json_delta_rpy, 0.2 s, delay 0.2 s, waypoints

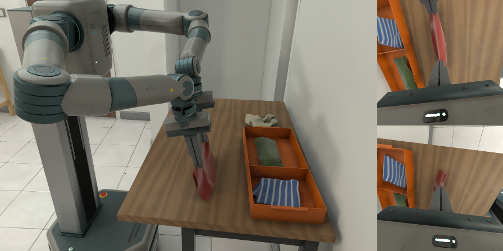R 559 -359 110, 22 6 -97, -98 0 -22, 2. L 560 -205 112, 22 -5 -97, -97 0 -22, 2. Base. Camera 639 -1117 625, -13 88 -45, 99 14 -1

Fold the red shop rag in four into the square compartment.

{"right": {"position": {"x": -34.1, "y": -1.6, "z": -23.0}, "rotation": {"roll": -0.1, "pitch": -0.9, "yaw": 0.0}, "grip": 0.00}, "left": {"position": {"x": -34.4, "y": -1.7, "z": -23.0}, "rotation": {"roll": 0.2, "pitch": -4.9, "yaw": 0.0}, "grip": 0.00}, "base": {"forward": 0.0, "left": 0.2, "turn_left": 0.0}}
